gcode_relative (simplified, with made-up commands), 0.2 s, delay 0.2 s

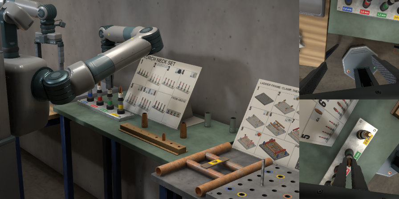R 570 -84 138, 0 0 -100, -99 -11 0, 12. L 384 120 241, 0 0 -100, 0 -100 0, 128. Base. Camera -1234 -1517 757, 80 53 -29, 55 -83 -1

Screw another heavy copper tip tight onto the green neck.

T1 G91 G1 X0.3 Y0.2 Z-0.1 A0.3 B-0.3 C-22.5 S0.0
